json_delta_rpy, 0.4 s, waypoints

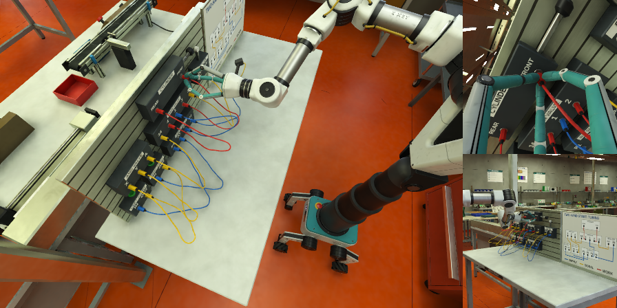R 820 -40 331, 99 -5 -14, -14 1 -99, 6, tips 0 -7 197, 9 6 197, -9 6 198. Base. Camera 491 507 899, 14 -47 -87, -95 -31 2

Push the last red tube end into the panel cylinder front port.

{"arm": {"position": {"x": 19.8, "y": -1.7, "z": 0.9}, "rotation": {"roll": 0.0, "pitch": 0.0, "yaw": -0.1}, "grip": 0.13, "thumb": {"thumb_x": 0.0, "thumb_y": 19.5, "thumb_z": -7.5}, "index": {"index_x": -26.4, "index_y": -16.2, "index_z": -13.1}, "middle": {"middle_x": 26.6, "middle_y": -17.4, "middle_z": -13.5}}, "base": {"forward": -0.3, "left": 0.0, "turn_left": 0.0}}
